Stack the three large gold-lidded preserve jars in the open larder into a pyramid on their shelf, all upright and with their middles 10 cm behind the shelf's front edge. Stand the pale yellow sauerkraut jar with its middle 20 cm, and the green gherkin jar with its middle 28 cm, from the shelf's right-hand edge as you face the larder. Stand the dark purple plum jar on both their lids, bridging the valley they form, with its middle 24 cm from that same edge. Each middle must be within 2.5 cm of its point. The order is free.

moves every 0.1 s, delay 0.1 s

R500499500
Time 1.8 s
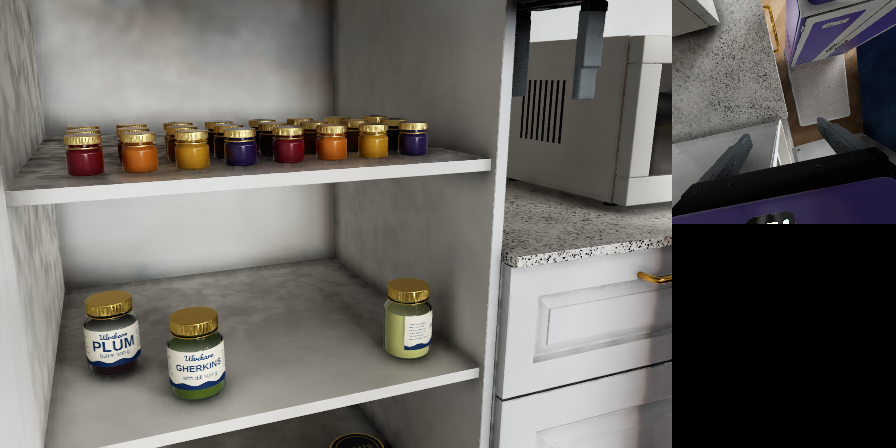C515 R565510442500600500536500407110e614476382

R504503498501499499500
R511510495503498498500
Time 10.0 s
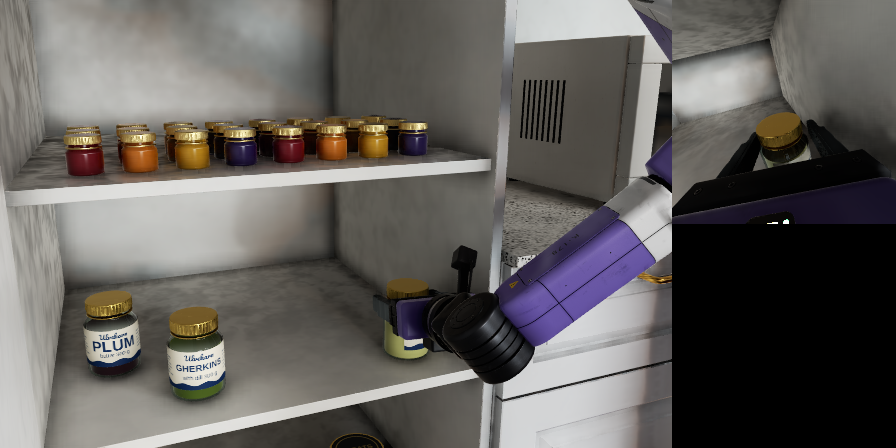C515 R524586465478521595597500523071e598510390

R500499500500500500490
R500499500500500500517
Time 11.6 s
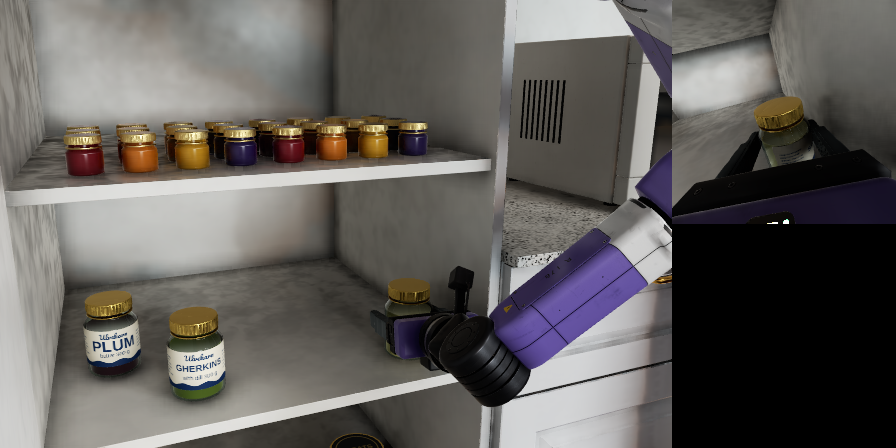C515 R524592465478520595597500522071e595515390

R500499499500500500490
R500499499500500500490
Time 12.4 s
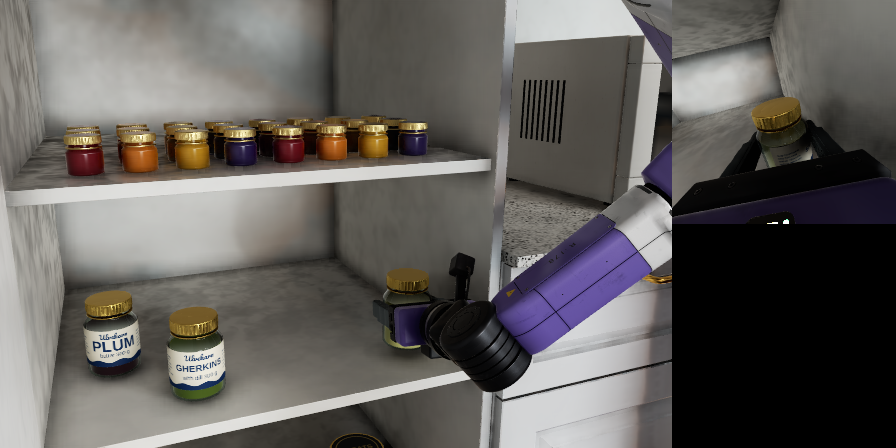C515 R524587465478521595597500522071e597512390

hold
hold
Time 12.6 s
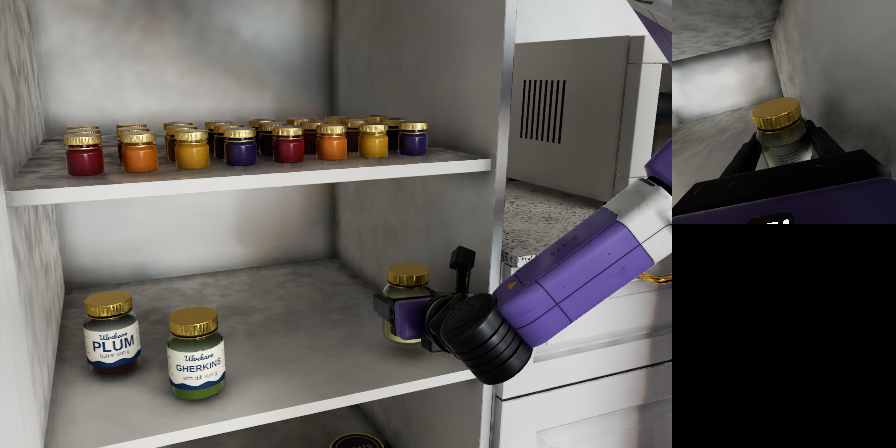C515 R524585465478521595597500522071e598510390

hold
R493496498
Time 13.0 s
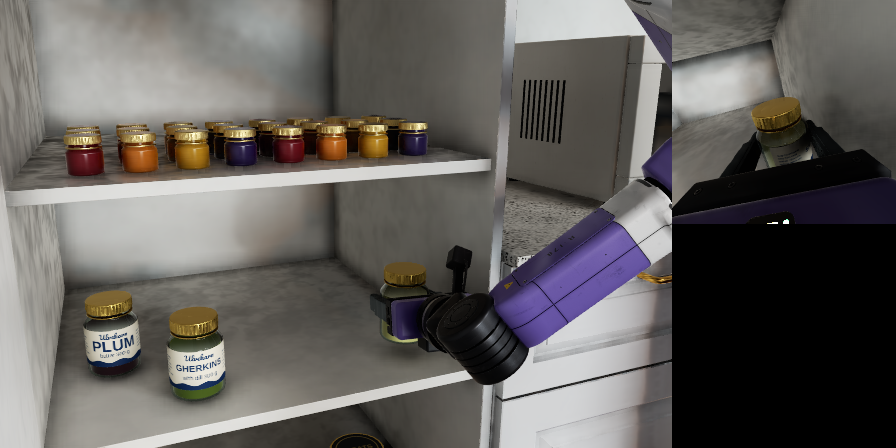C515 R522585464478521595597500523071e597511390

R466492492500496500500
R460494491501496500500
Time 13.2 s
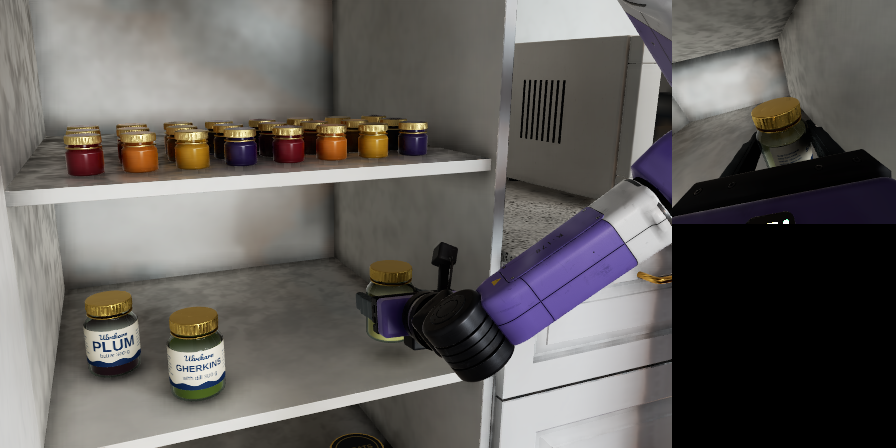C515 R515583463475521595597500525071e596512392

R458498490501497500500e478515511
R461506489500497500500
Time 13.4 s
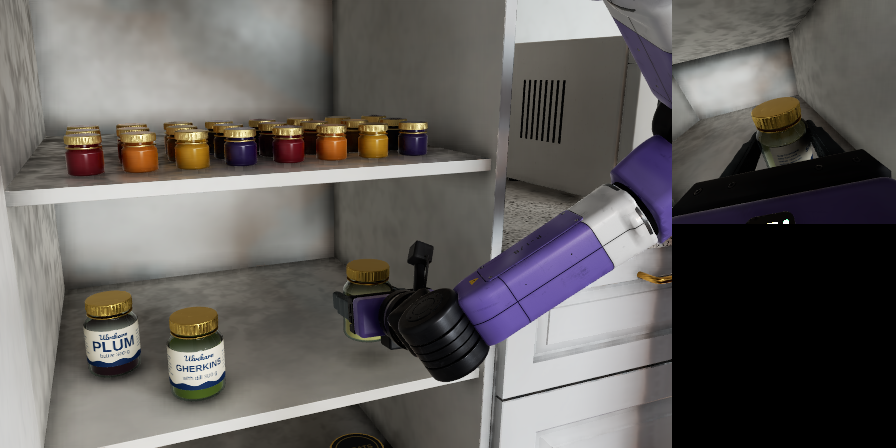C515 R506583461473520594596500528071e592514394

R467512491
R477514493
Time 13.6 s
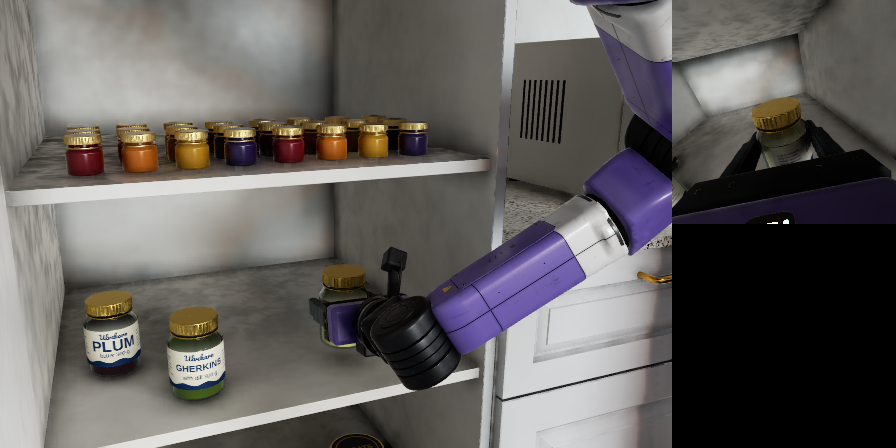C515 R498585459471521594596500529071e587518396

R486514496500499500500
R494510498
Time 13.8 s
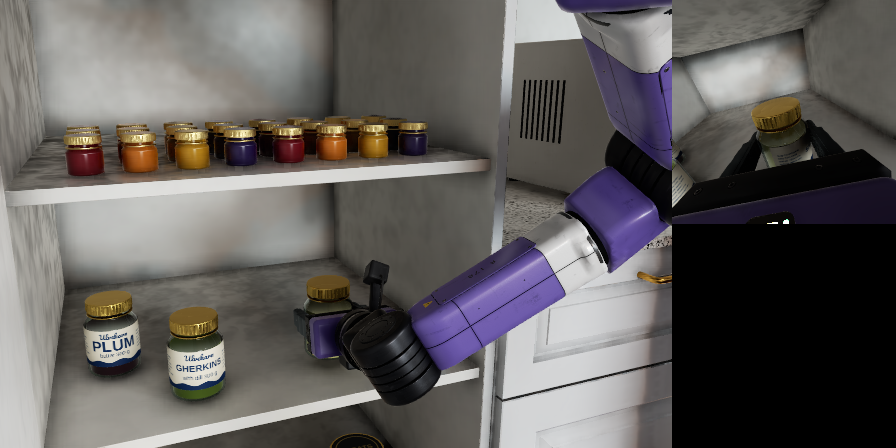C515 R494589458471520593595500530071e582523396

R498507499500499500524
R500503499500500500500
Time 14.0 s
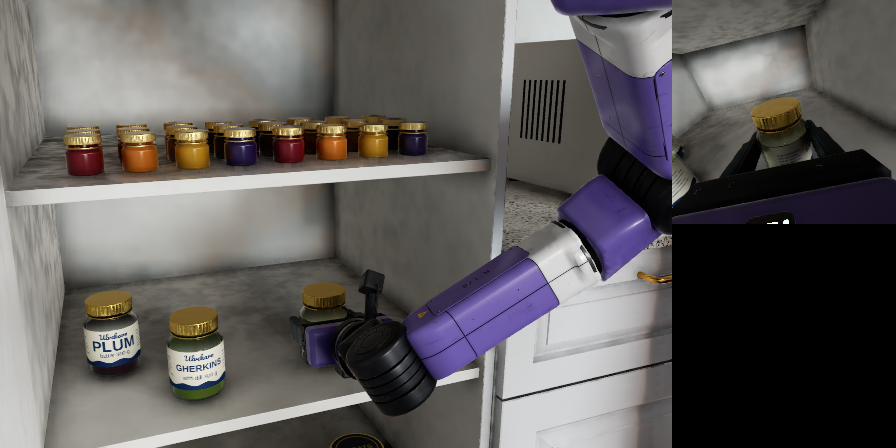C515 R493591457470520593595500530071e581525396

hold
hold
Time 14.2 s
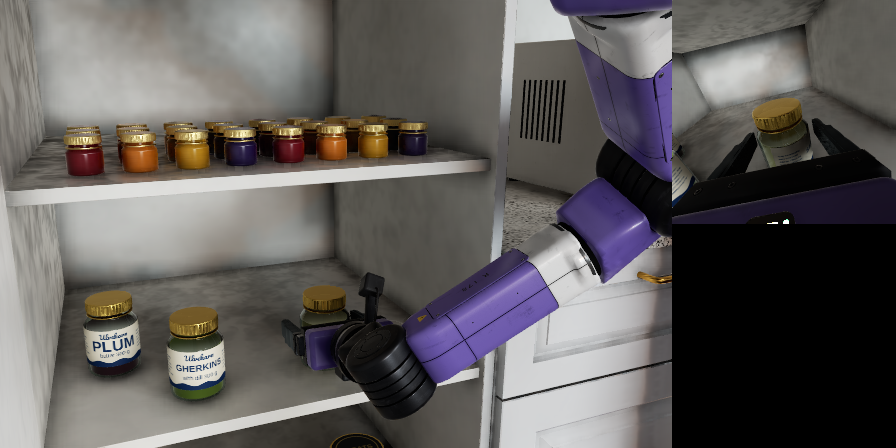C515 R493591457470520593595500530095e580525396

hold
hold
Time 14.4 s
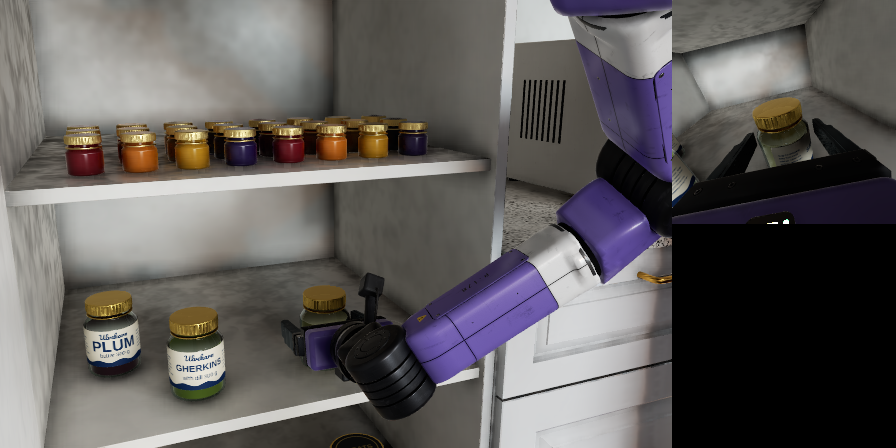C515 R493591457470520593595500530095e580525396

R503497492
R506495482
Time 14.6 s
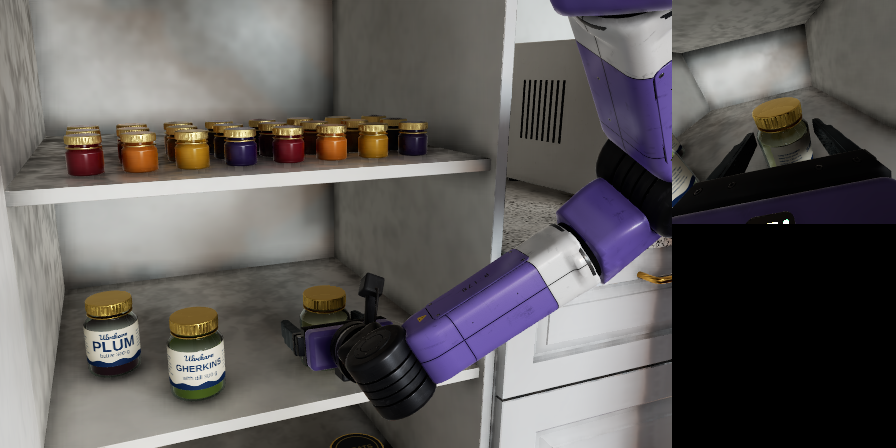C515 R493591457470520593595500530095e580525396

R509493473
R510491466
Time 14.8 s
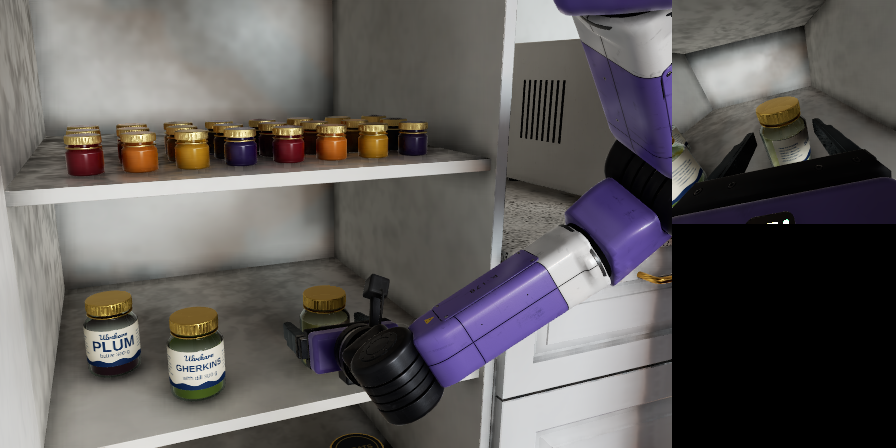C515 R494590452470521593595500530095e582525394

R503489461
R493488460501499500500
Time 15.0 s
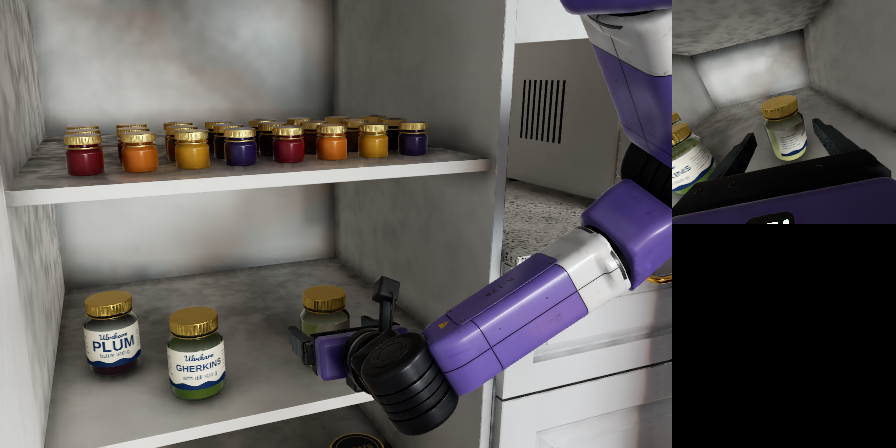C515 R496588444470521593595500530095e585525392

R480487462501498500500
R468486464502498501500
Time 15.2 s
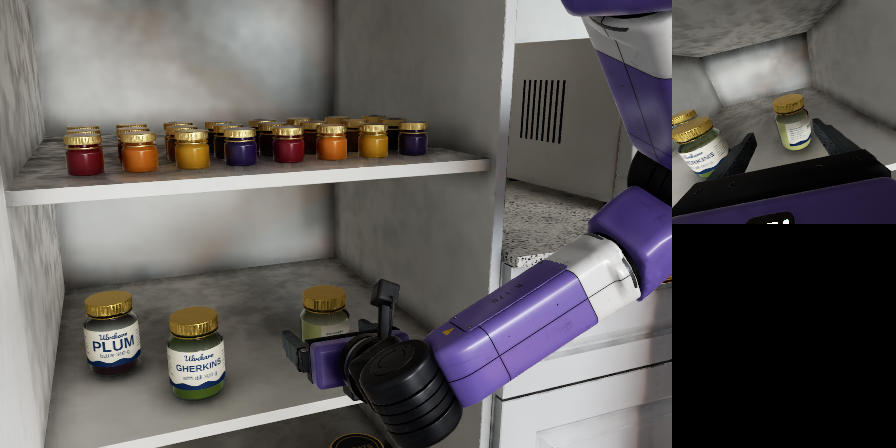C515 R494586435469520593595499531095e585526390

R460485468502498501500e474525497
R456485473502498501500
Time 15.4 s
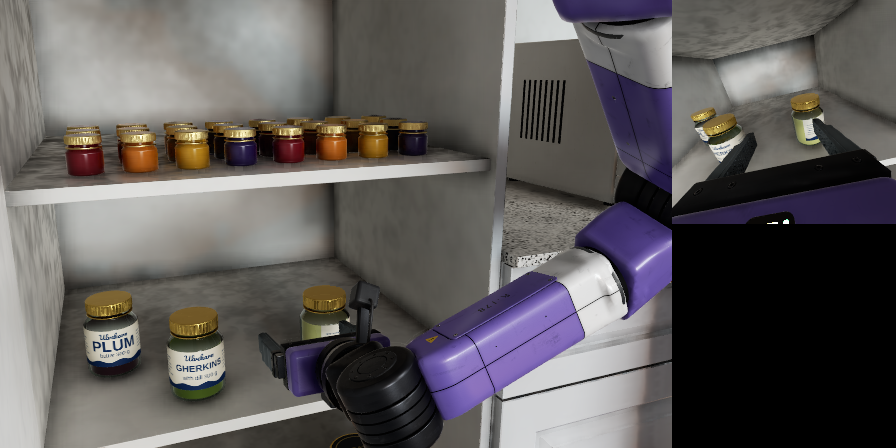C515 R486583428468519593594500533095e582531388

R454485477502497501500
R455486479502497501500
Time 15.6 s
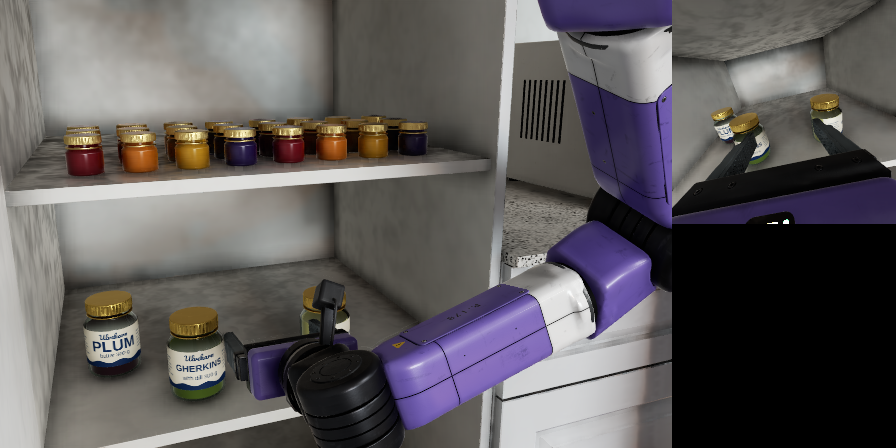C515 R476580422466518592594500534095e576536388

R462489483
R471491487501498501500
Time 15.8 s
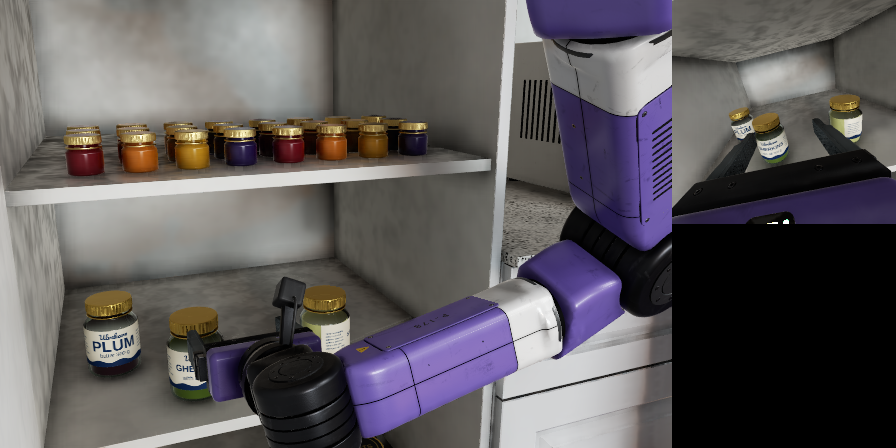C515 R467577418464517592593500536095e569542386

R483494492
R492496496
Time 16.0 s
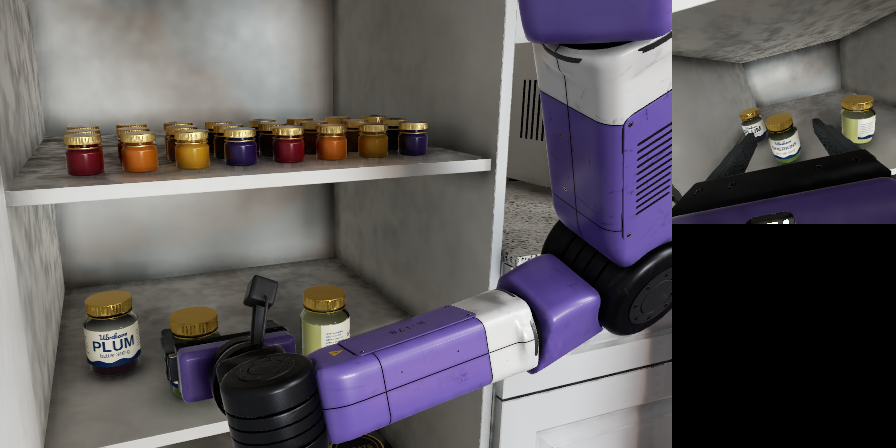C515 R461576415463516592593500537095e564545384

R497498499
hold
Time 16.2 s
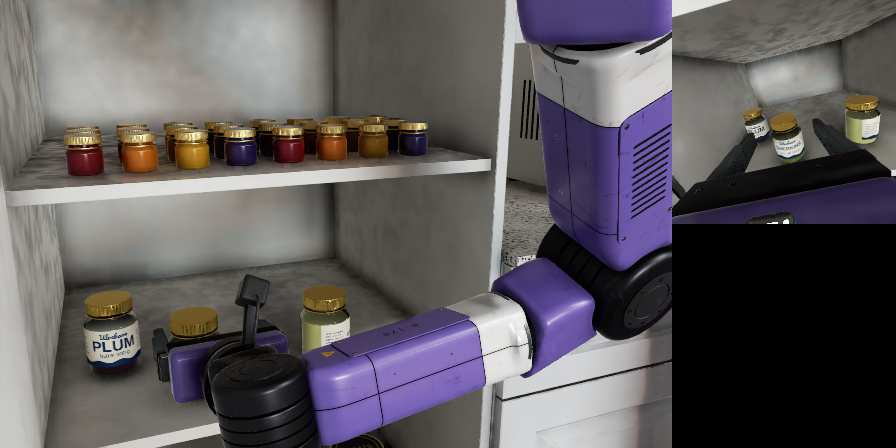C515 R460575415463516592593500537095e562546384

R500499500
hold
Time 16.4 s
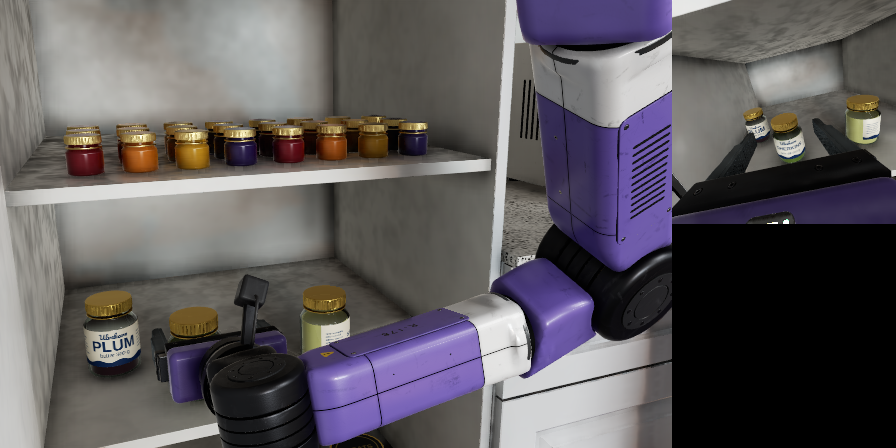C515 R460575415463516592593500537095e562546383

R500499501
R497501508
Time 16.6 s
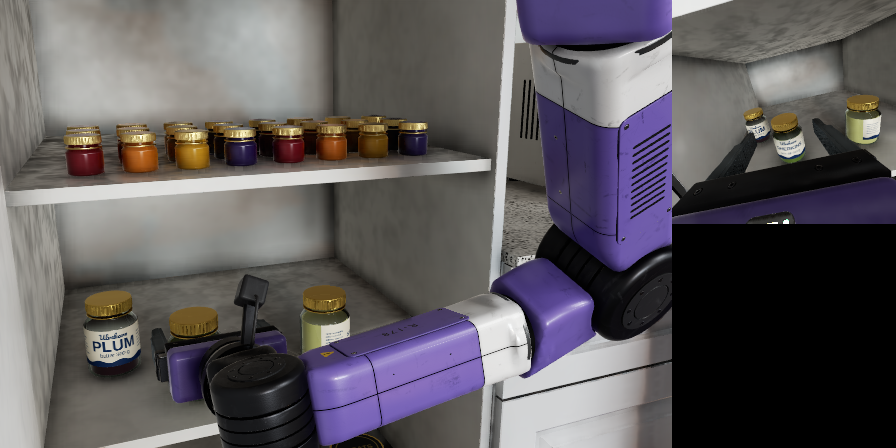C515 R460575415463516592593500538095e562546383

R493503517
R488505528e493498507
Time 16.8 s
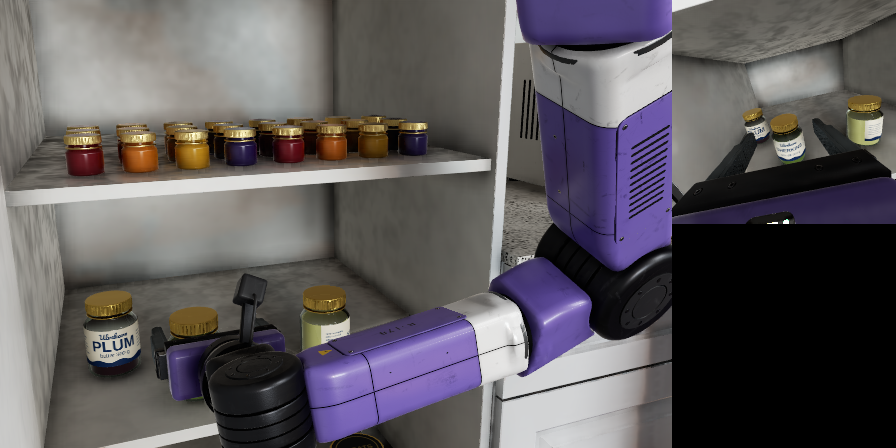C515 R459576417463516592593500537095e562546384

R486506535e491497509
R487505534
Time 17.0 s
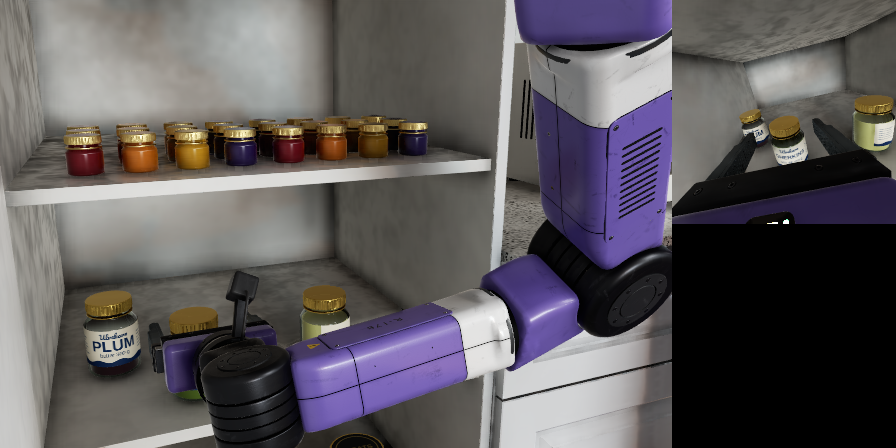C515 R456577424463515592593500537095e561546385

R489504529
R491503522
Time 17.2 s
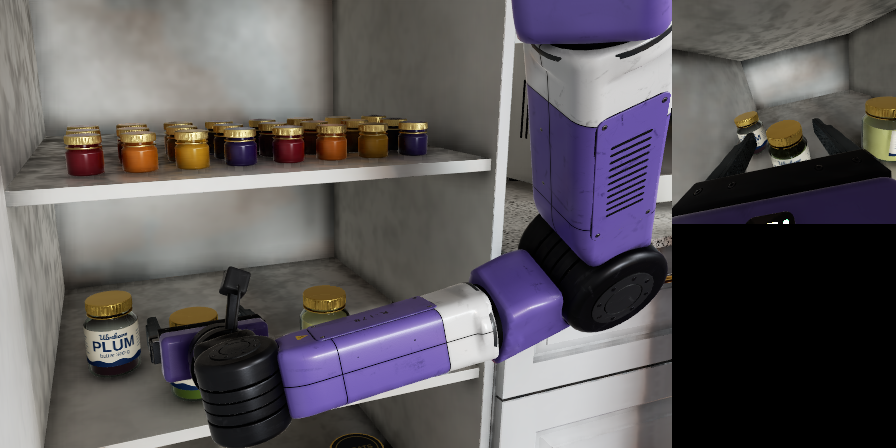C515 R453578431463515592593500537095e559546386

R494502515
R497500507
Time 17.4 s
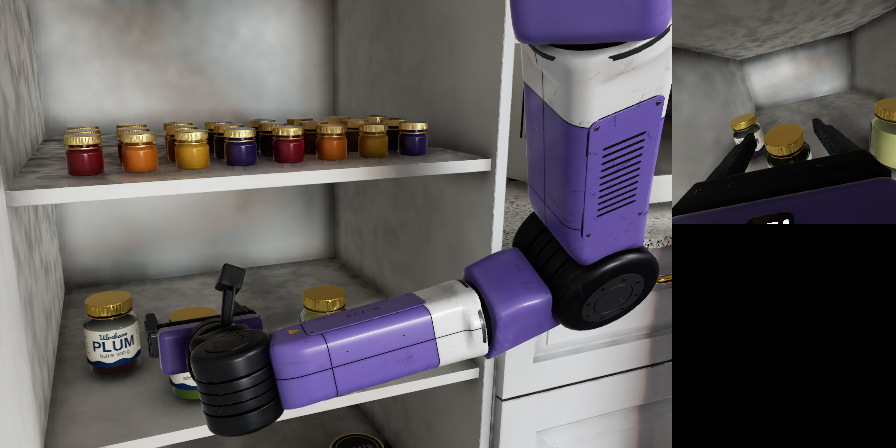C515 R451579436463516592593500537095e557546387

hold
hold
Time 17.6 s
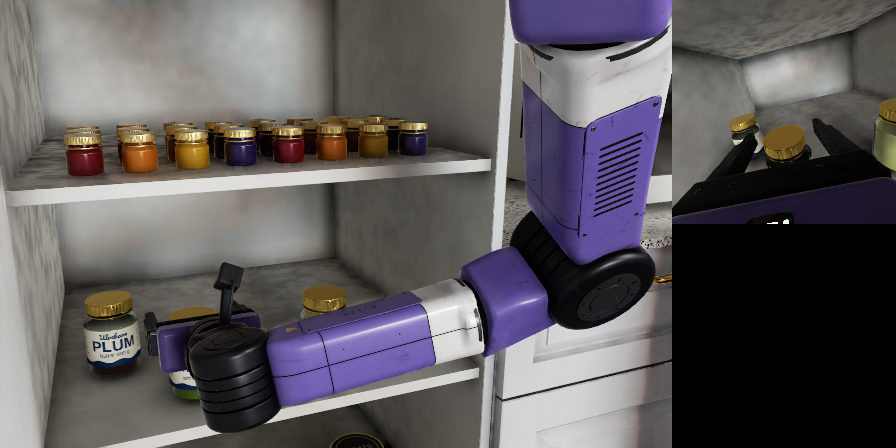C515 R451579437463516592593500537095e557545388

R501499500500500500460
R500499500500500500460
